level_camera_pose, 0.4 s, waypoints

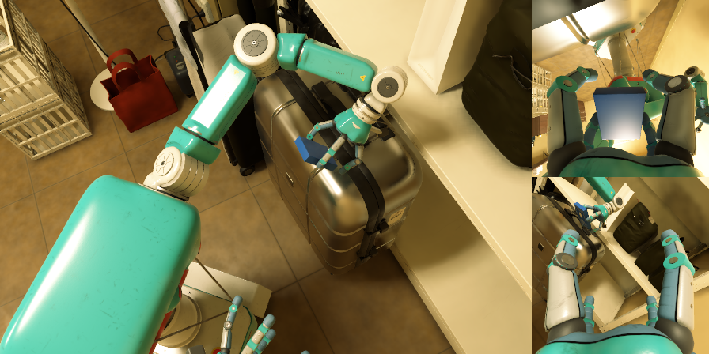R -80 784 98, 62 7 78, 78 5 -62, 126, tips 0 -73 123, 72 0 123, 0 72 123, -72 0 123. L 43 901 491, -61 70 -38, 73 31 -61, 85, tips 0 47 123, 47 0 123, 0 -51 123, -51 0 123. Camera 1724, -10 89 44, 99 11 0
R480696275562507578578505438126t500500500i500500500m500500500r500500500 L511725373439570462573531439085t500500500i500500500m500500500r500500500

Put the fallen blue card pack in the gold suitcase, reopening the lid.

L511730374439570462573531439070t500501500m500541490r541500490
